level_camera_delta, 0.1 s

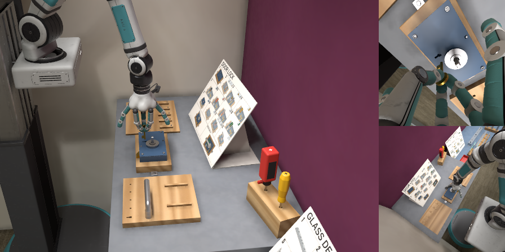R -154 763 1269, 1 100 0, 12 0 -99, 1, tips 0 -8 145, 89 -29 145, 6 7 147, -6 7 148, -89 -29 145. Base. Camera 1713, 1 51 86, 100 -2 0

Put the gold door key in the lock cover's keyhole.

R501510514501500500499t500512493i501500500m489487490r511487490l500500500 B500500500
